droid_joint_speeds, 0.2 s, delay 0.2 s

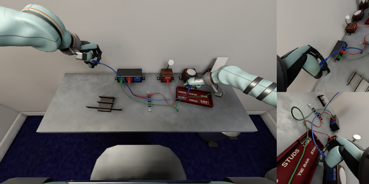R joints 40 73 -46 99 109 -51 -39, 491 -299 43, 18 -8 -98, 33 94 -2, 2, tips 16 28 91, 16 48 91, 5 38 52. L joints -50 141 65 119 97 -50 71, 463 167 257, 0 -2 -100, -94 33 0, 5, tips 16 -27 90, 15 -50 91, 6 -38 53. Torso joints 244. Base. Head 0 50. Camera 133 -1 556, 54 0 -84, 0 -100 0

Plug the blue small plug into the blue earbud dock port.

[0.09, -0.19, 0.11, -0.56, 0.61, -0.67, -0.82, 1.00, -0.004, -0.003, -0.005, 0.000, 0.000, 0.000, 0.000, 0.000, 0.000, -0.12, 0.15, -0.05, -0.01, -0.27, 0.15, 0.13, 1.00, 0.000, 0.000, 0.000, 0.000, 0.000, 0.000, 0.000, 0.000, 0.000, 0.000, 0.000, 0.000, 0.00, 0.00, 0.00]
